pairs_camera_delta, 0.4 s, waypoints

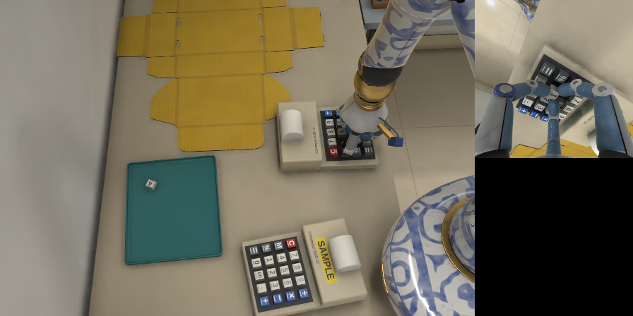R 257 -41 1066, 4 48 88, -100 6 1, 17, tips 0 -16 133, 14 8 133, -15 8 132. Base. Camera 974, -4 -47 -88

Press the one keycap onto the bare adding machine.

position x=+0 y=+3 z=+7 rotation rx=+0.1 ry=+0.3 rz=+0.5 grip=-15 thumb thumb_x=+0 thumb_y=+2 thumb_z=+0 index index_x=-5 index_y=-1 index_z=-3 middle middle_x=+6 middle_y=-2 middle_z=-3 | base forward=+0 left=+0 turn_left=+0.0
